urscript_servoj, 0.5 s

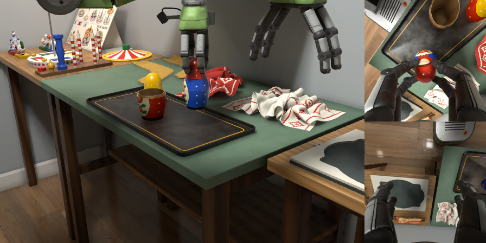R joints 21 -14 80 46 121 147 9, 478 -351 236, 0 0 -100, 0 100 0, 126, tips 18 -74 147, 18 74 147, -18 74 147, -18 -74 147. L joints -27 21 24 62 130 135 14, 537 -40 160, 1 -1 -100, 80 60 0, 22, tips 19 19 145, 18 -19 146, -18 -19 146, -18 20 146. Torso joints 798. Camera -162 -755 399, 63 69 -36, 73 -68 -3
servoj([0.3685, -0.2381, 1.3910, 0.8088, 2.1044, 2.5688, 0.1647]) # right
rq_move(0) # right
set_thumb([0.018, -0.074, 0.147]) # right
set_index([0.018, 0.074, 0.147]) # right
set_middle([-0.018, 0.074, 0.147]) # right
set_ring([-0.018, -0.074, 0.147]) # right
servoj([-0.4792, 0.3751, 0.4223, 1.0762, 2.2603, 2.3639, 0.2369]) # left
rq_move(210) # left
set_thumb([0.019, 0.019, 0.145]) # left
set_index([0.018, -0.019, 0.146]) # left
set_middle([-0.018, -0.019, 0.146]) # left
set_ring([-0.018, 0.020, 0.146]) # left
set_torso([0.798])

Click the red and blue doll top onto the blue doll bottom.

servoj([0.3688, -0.2355, 1.3878, 0.8087, 2.1058, 2.5664, 0.1660]) # right
servoj([-0.3149, 0.0694, 0.7299, 1.2277, 1.9527, 2.7471, 0.2042]) # left
rq_move(240) # left
set_thumb([0.019, 0.007, 0.141]) # left
set_index([0.019, 0.000, 0.139]) # left
set_middle([-0.017, 0.000, 0.138]) # left
set_ring([-0.017, 0.000, 0.138]) # left
